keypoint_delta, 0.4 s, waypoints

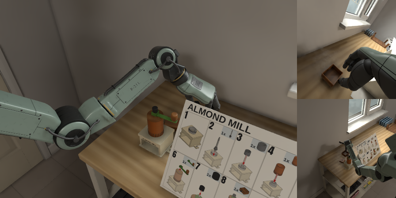R 157 592 683, 7 98 17, 93 0 -36, 34, tips 20 30 149, 31 83 150, 8 83 150, -13 48 79. Camera 727, -4 62 78, 100 6 0

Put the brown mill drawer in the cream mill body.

R509531501506498518515498493t500494500i500506500m500506500r500500500
